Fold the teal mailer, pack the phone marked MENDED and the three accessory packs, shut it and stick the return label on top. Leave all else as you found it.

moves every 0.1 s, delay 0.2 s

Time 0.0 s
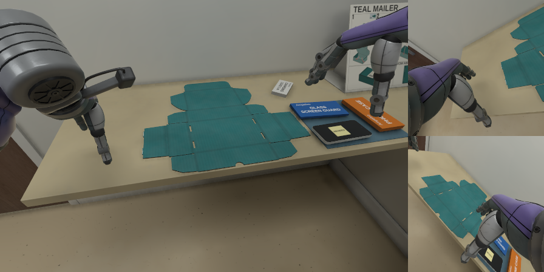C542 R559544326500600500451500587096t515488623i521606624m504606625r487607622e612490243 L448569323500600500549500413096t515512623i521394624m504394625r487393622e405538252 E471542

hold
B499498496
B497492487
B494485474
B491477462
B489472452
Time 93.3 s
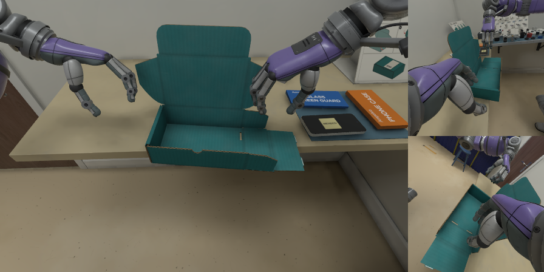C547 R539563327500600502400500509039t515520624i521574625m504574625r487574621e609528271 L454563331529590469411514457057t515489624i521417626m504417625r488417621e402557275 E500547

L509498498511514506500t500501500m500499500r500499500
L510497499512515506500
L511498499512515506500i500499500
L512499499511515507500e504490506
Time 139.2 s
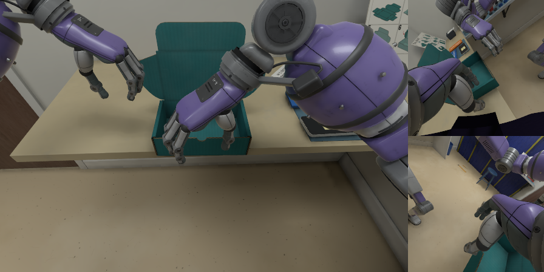C547 R499571307500600500404500471070t515504624i521589626m504589625r488590621e578559288 L456560334499600500400499500040t515480624i521426625m504426625r487425621e405549282 E500547

R502532514
R501529515500499500500
R501520519500499500500
R500510523
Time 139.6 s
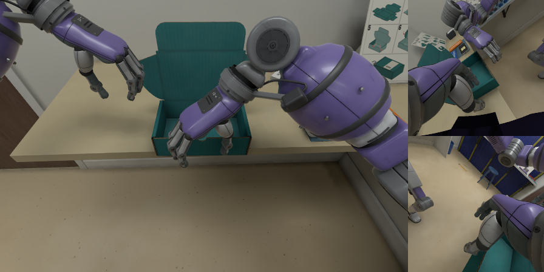C547 R500581311500600500405500470070t515504624i521589626m504589625r488590621e578562286 L456560334499600500400499500040t515480624i521426625m504426625r487425621e405549282 E500547

R500503526
R499501525
R499500524
R500500523
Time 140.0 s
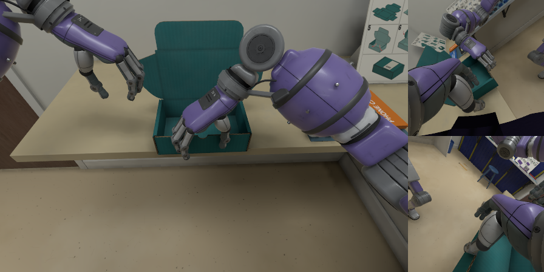C547 R500585321500600500405500469070t515504624i521589626m504589625r488590621e575563287 L456560334499600500400499500040t515480624i521426625m504426625r487425621e405549282 E500547

R500500523
R500499524
R499499523
R499499520
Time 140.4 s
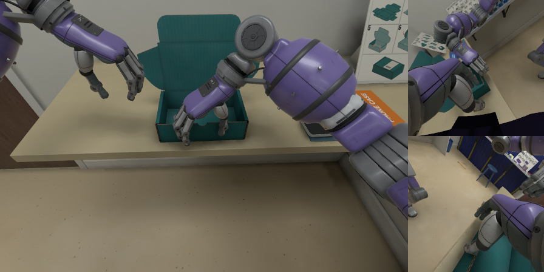C547 R500585331500600500405500469070t515504624i521589626m504589625r488590621e569559291 L456560334499600500400499500040t515480624i521426625m504426625r487425621e405549282 E500547

R500494506
R500487491
R501476488
R500467493
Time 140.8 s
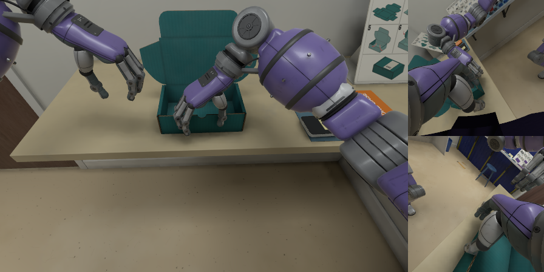C547 R500583335500600500405500469070t515504624i521589626m504589625r488590621e566557293 L456560334499600500400499500040t515480624i521426625m504426625r487425621e405549282 E500547

R500462497
R500464498e500479507
R500477499
hold
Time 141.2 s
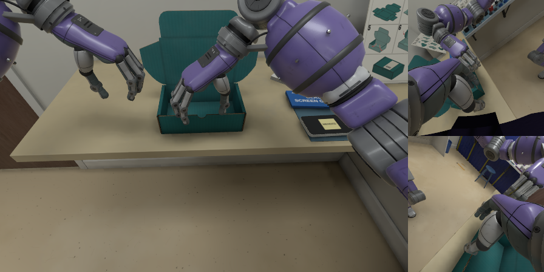C547 R500570333500600500405500469070t515504624i521589626m504589625r488590621e567552294 L456560334499600500400499500040t515480624i521426625m504426625r487425621e405549282 E500547

R500499500 L500500500
hold
R502500500500501500500t500499500i500501500m500501500r500501500 L498500498500499500500
R512500502500508500500 L492500492500493500500
R523499504500515500500t500498500i500502500m500502500 L484499485500486500500
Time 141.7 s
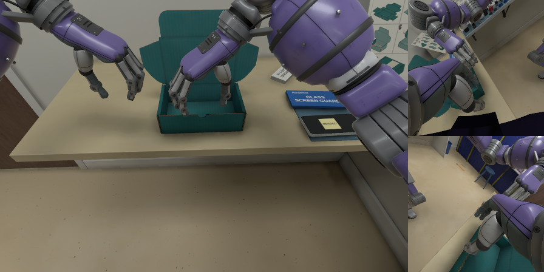C547 R500566332500600500405500469070t515504624i521589626m504589625r488590621e567548295 L456559334499600500400499500040t515480624i521426625m504426625r487425621e405549282 E500547

R529498504500519500500r500501500 L480499481500482500500
R529498504500519500500t500498500i500502500m500502500r500502500 L480499480500482499500
R530499505500520501500 L480500480500482499500
R530499505500519500500t500498500i500502500m500502500r500502500 L480500481499482500500e474495467
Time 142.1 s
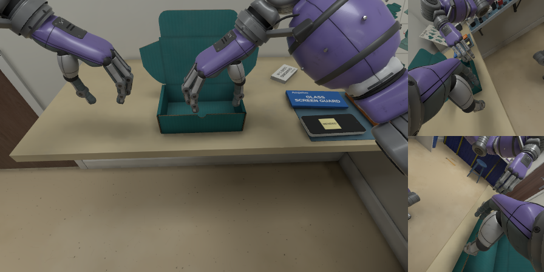C547 R507565334500600500401500486073t515503624i521590626m504591625r488591621e575550292 L450559329499600500401499484040t515480624i521426625m504426625r487425621e397550275 E500547

R529498505500519500500m500501500 L480500481499482500500
R529498505500520500500t500498500i500502500m500502500r500502500 L481499482500483500500
R530499505500520500500m500501500r500501500 L488500488500489500500
R530499505500519500500t500498500i500502500m500502500r500502500
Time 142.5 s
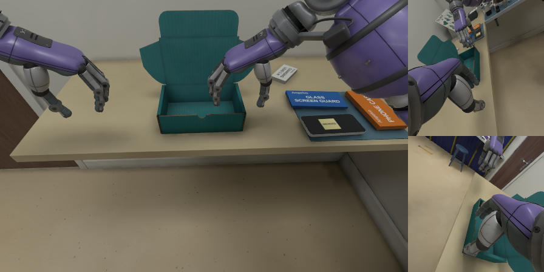C547 R521565336500600500402500518077t515501624i521593626m504593625r487594622e589551285 L441559320500600500410500456040t515480624i521426625m504426625r487425621e384548257 E500547

R529499505499519500500r500501500
R530498505499519500500t500498500i500502500m500502500r500502500
R530498505500519500500
R530498505500520500500t500498500i500502500m500502500r500502500
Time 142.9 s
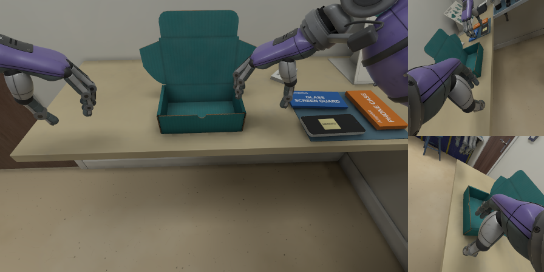C547 R533564338499600500411500545081t515499624i521595626m504595625r487595622e597551278 L439559318500600500414500450040t515480624i521426625m504426625r487425621e383548255 E500547

R530498505500520500500
R529499505500519499500i500501500
R529500505500519499500m500501500r500501500
R530501505500519500500t500499500i500501500
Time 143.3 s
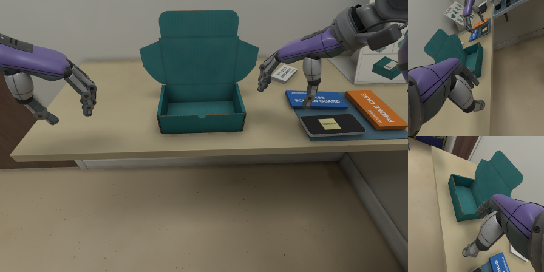C547 R546564340499600500427500568086t515497624i521597626m504597625r487597622e604550272 L439559318500600500413500450040t515480624i521426625m504426625r487425621e383548255 E500547

R532503505500519500500r500501500e515495484
R533505506500519500500
R534508506500520500500
R535512506500520500500
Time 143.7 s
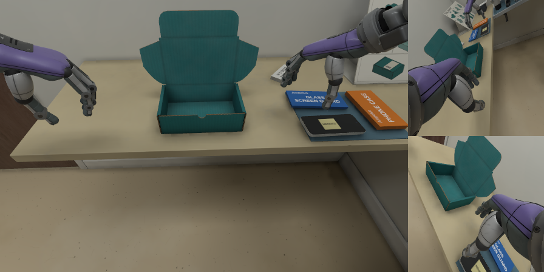C547 R557564342500600500445500584087t515496624i521598626m504597625r487598622e608549267 L439559318500600500413500450040t515480624i521426625m504426625r487425621e383548255 E500547

R538516506500520499500
R538517506500519499500
R537517506500518500500
R533515505500516500500
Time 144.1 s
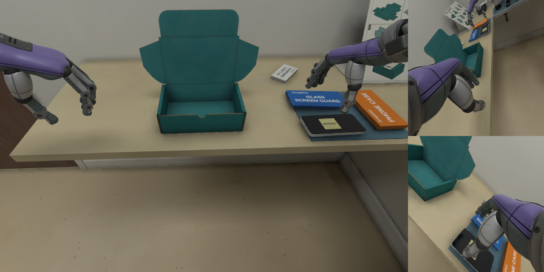C547 R574569344500600500474500597088t515495624i521598626m504598625r487598622e613548259 L439559318500600500413500450040t515480624i521426625m504426625r487425621e383548256 E500547

R521509503501510500500
R508503502501504499500
hold
R499500500
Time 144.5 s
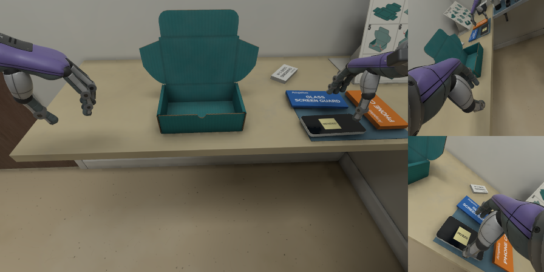C547 R585574346499600500493500600088t515495624i521598626m504598625r487598622e615549256 L439559318500600500413500450040t515480624i521426625m504426625r487425621e383548255 E500547

R499502500
R500514499
R501526499500501500500
R502533499
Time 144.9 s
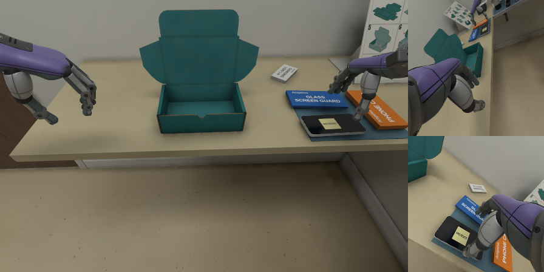C547 R585574346500600500493500600088t515495624i521598626m504598625r487598622e615549256 L439559318500600500413500450040t515480624i521426625m504426625r487425621e383548256 E500547

R501531500t500501500i500499500m500499500r500499500
R500529500
R500522500i500499500e500503497
R500513500
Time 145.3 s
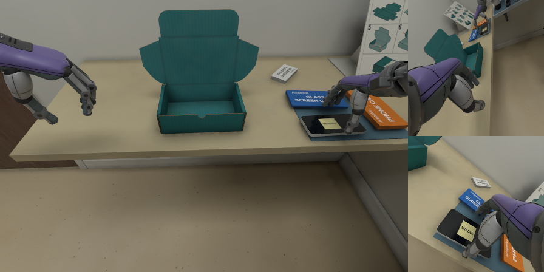C547 R585586346500600500494500600087t515496624i521598626m504597625r487598622e615552254 L439559318500600500413500450040t515480624i521426625m504426625r487425621e383548256 E500547

hold
hold
Rt500504500i500498500m500497500r500497500
Rt500510500i500493500m500492500r500492500
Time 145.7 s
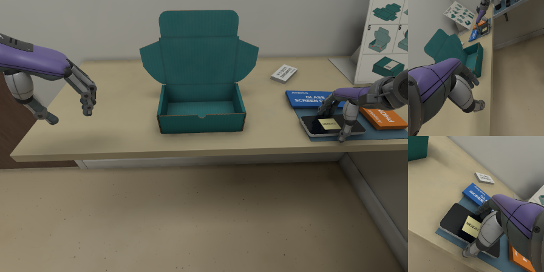C547 R585593346500600500494500600085t515496624i521597626m504597625r487598622e615553253 L439559318500600500413500450040t515480624i521426625m504426625r487425621e383548256 E500547

Rt500512500i500489500m500488500r500488500
Rt500506500i500490500m500495500r500495500
Rt500501500i500496500r500495500
Rt500507501i500501500m500499500r500499500
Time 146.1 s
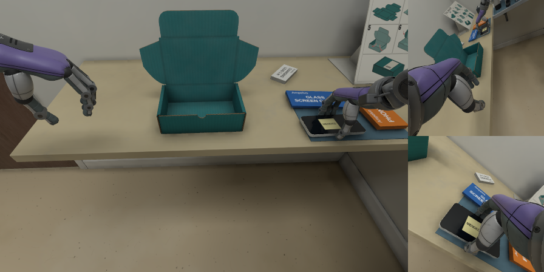C547 R585592346500600500494500600069t515504624i521588626m504589625r487588622e615553253 L439559318500600500413500450040t515480624i521426625m504426625r487425621e383548255 E500547

Rt500515500i500496500m500496500
Rt501523498i500491500m500494499r500498500
R500500500t501522498i500490500
Rt500522498i500489500m501492499
Rt500521498r500496500
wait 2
R499486500
R496471501
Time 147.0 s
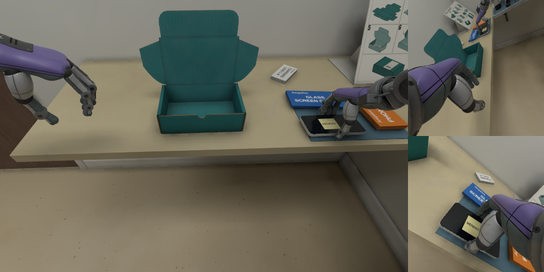C547 R585592346500600500494500600066t516507624i521588626m504588625r487588622e615553253 L439559318500600500413500450040t515480624i521426625m504426625r487425621e383548255 E500547

R487461506500501500500
R476462511
R465463514
R460468513
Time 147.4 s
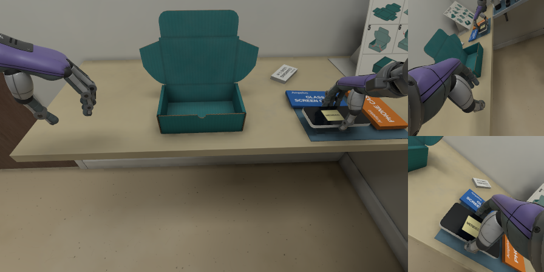C547 R581581348500600500495500600066t516507624i521588626m504588625r487588622e613551259 L439559318500600500413500450040t515480624i521426625m504426625r487425621e383548256 E500547

R453476511
R450485509
R445493507e473500529
R446497505500501500500
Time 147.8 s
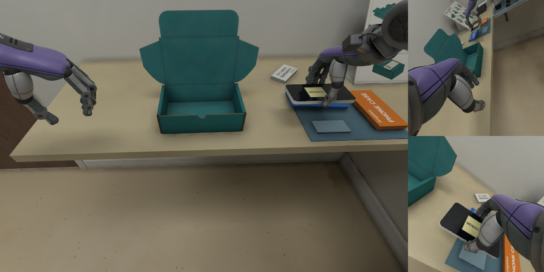C547 R564570353500600500495500600066t516507624i521588626m504588625r487588622e603551273 L439559318500600500413499450040t515480624i521426625m504426625r487425621e383548256 E500547

R445499504
R445500504t499521498r501496500
R445501503
R445501503
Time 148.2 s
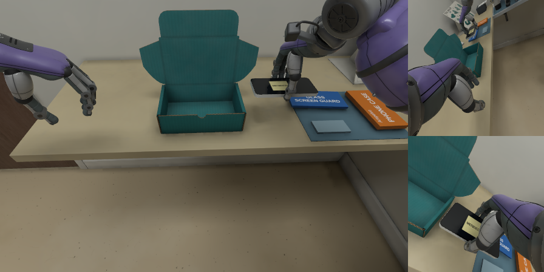C547 R545568355500600500496500600066t516507624i521588626m504588625r487588622e594551281 L439559318500600500413499450040t515480624i521426625m504426625r487425621e383548256 E500547

R444502502
R445502502e461497518
R446502502e461495516
R450504502e462496512
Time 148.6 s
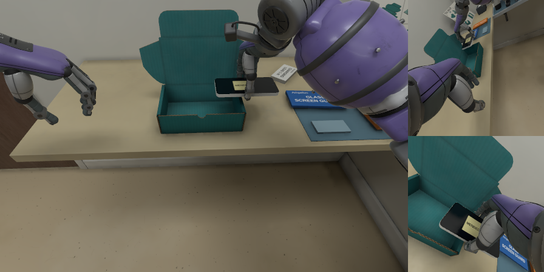C547 R519569356500600500496500600066t516507624i521588626m504588625r488588622e574552292 L439559318500600500413499450040t515480624i521426625m504426625r487425621e383548256 E500547

R459511502
R471519503
R483528503
R492532503
